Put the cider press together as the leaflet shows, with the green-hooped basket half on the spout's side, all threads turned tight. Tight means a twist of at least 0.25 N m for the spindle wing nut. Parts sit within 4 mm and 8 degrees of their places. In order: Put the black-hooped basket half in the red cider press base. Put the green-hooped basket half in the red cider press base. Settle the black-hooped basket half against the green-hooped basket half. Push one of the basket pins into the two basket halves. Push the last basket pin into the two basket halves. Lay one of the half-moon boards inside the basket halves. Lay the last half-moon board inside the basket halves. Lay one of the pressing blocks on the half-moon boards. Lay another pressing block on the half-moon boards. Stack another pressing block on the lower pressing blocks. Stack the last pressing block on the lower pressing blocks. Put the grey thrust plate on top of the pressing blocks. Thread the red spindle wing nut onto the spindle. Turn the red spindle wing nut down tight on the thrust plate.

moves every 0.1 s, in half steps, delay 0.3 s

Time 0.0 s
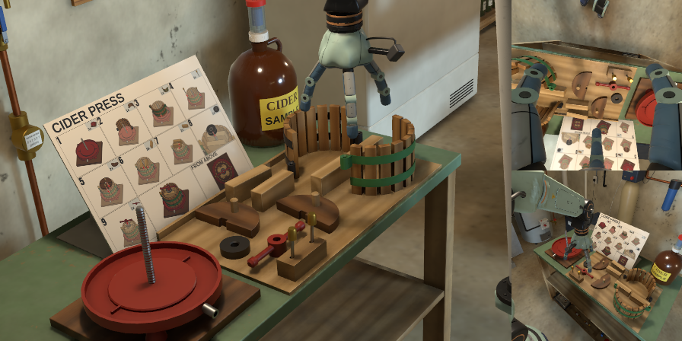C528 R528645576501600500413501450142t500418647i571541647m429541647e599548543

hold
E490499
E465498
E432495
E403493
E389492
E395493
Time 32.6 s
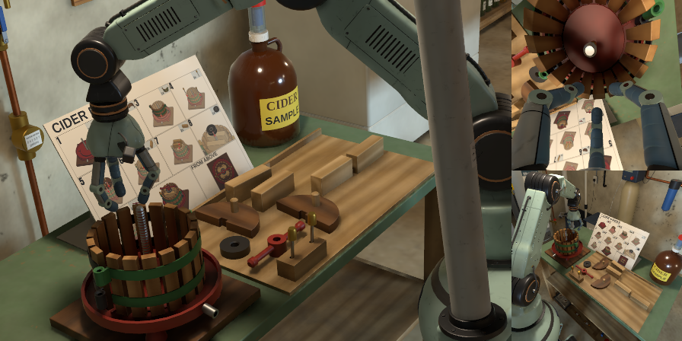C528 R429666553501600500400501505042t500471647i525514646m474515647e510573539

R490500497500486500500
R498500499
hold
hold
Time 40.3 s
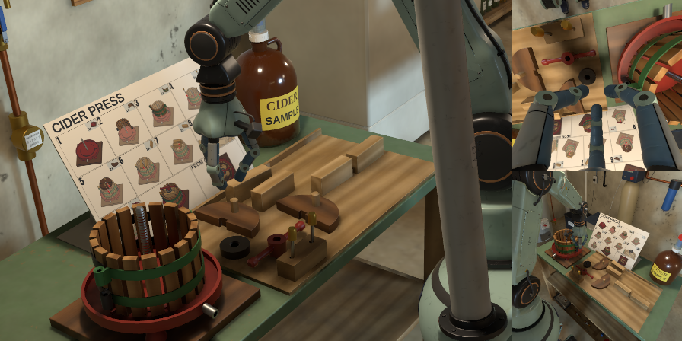C528 R478670566500600500401500484029t500478646i519511646m480511646e541553541

R569546465498508499500
R550534471
R534524480500504500500
R517512490
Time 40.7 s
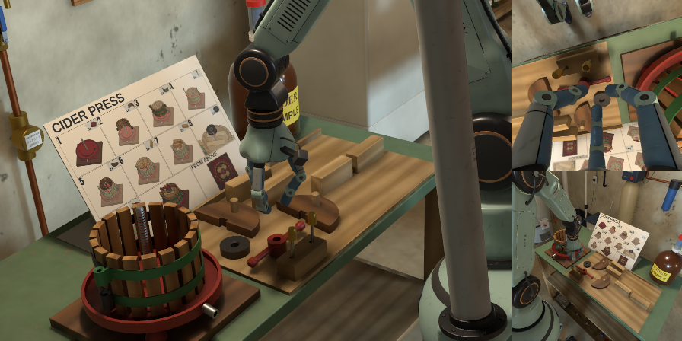C528 R494679560499600500401499489030t500477647i519511646m480512647e546551539

hold
hold
hold
hold
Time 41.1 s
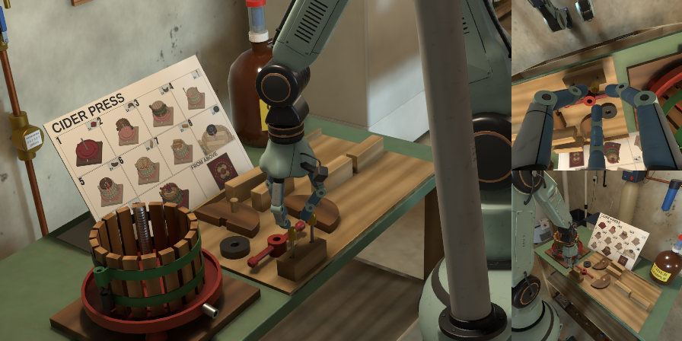C528 R500683556499600500400499492030t500477647i519511646m480512647e548550538

R500518503
R503536507t500501500m501499500
R501538506t500504499i496498499m505497498
R500534503t500503500i498499500m503498500
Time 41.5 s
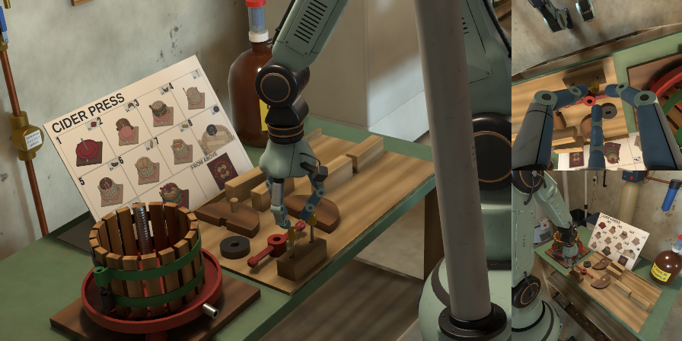C528 R500684556499600500400499492030t500477647i519511646m480512647e548550538

R500520500t500503499i496498499m504498499
Rt500501501i499500501m500500501
R501500498t500503499i497498499m503498499
Rt500503501i498499501m503498501
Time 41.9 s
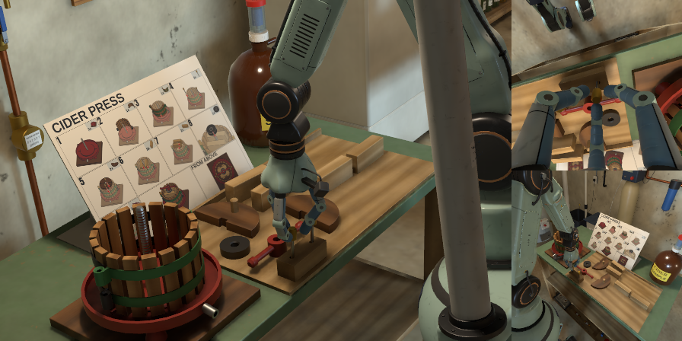C528 R500692557500600500400500492024t500480646i517510646m483510646e541553541

Rt500504500i497498500
Rt500503501i497498501m503498501
Rt500505500i496498500m505497500
Rt500505500i496498500m505497500
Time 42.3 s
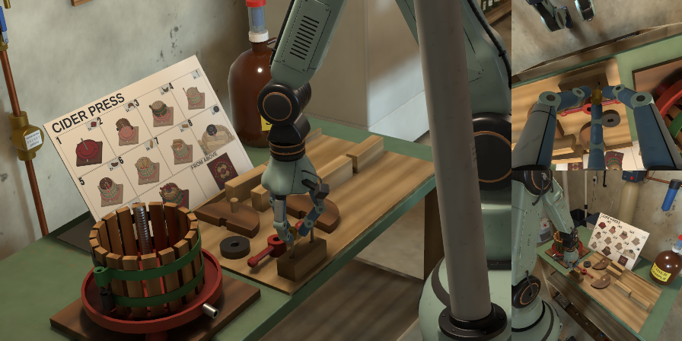C528 R500692557500600500400500492019t500483646i515509646m485508646e541554542

Rt500501500i498499500m501500500
Rt500504497i495497497m506496496
Rt500507496i490494494m510493493
Rt500511494i487492492m514491491
Rt500507497i492495496m509495495
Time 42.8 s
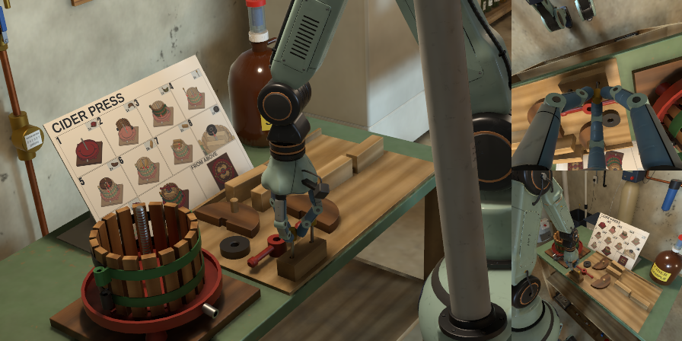C528 R500692557500600500400500492014t500486647i513508647m487508648e541554542

hold
hold
R500480500
R500460500
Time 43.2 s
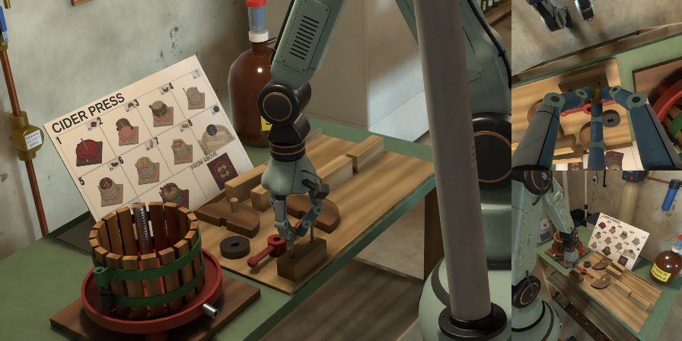C528 R500692557500600500400500492011t500486646i512507646m488507647e540554542

R500448500
R500442500
R499434502
R497424500i491495495m509494495
